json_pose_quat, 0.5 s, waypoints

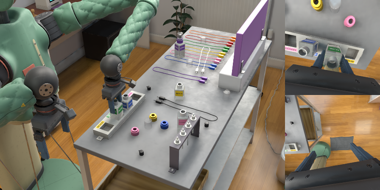R 523 -444 287, 0 0 -100, 0 -100 0, 110. L 511 9 77, 0 0 -100, -18 -98 0, 44. Base. Camera 1051 -1091 998, -29 76 -58, 95 32 -4
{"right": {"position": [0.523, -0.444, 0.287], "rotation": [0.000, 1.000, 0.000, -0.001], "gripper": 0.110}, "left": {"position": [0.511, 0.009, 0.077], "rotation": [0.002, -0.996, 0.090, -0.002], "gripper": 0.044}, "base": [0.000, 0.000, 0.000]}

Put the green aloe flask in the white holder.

{"right": {"rotation": [0.001, 1.000, 0.000, -0.001]}, "left": {"position": [0.510, 0.009, 0.076], "gripper": 0.059}}
